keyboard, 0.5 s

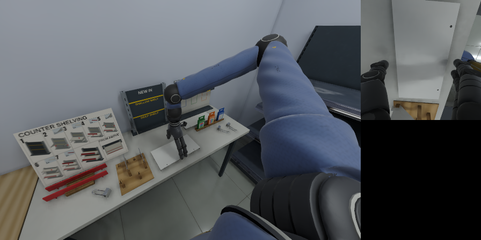R -32 601 509, 0 100 0, 55 0 -83, 152, tips 0 -92 176, 15 90 178, -15 91 178. Base. Camera 657, 0 61 79, 100 0 0

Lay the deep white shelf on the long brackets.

> a1 f21 s3
